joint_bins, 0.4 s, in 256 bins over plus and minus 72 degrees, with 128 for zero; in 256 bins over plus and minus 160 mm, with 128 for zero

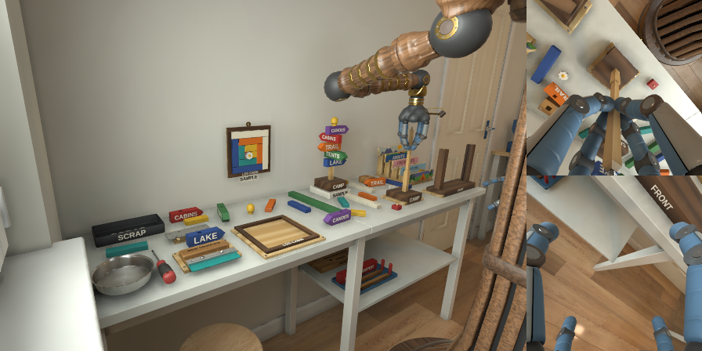R joints 60 -17 14 116 43 -92 14, 324 -542 819, 63 9 -77, 12 -99 -1, 195, tips 0 -110 179, 109 0 179, 0 109 179, -109 0 179. L joints 9 73 -88 104 74 -96 104, 527 -145 1072, 0 0 -100, -99 -17 0, 7, tips 0 12 179, 13 1 179, 0 -14 179, -14 0 178. Torso joints 473. Base. Camera -489 990 1309, 89 -37 -26, -39 -92 1

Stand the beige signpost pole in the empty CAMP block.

128 128 128 128 128 128 128 255 128 128 128 128 128 128 128 128 128 128 128 128 128 127 126 127 127 130 128 0 128 128 128 128 128 128 128 128 128 128 128 128 128 128 128 128
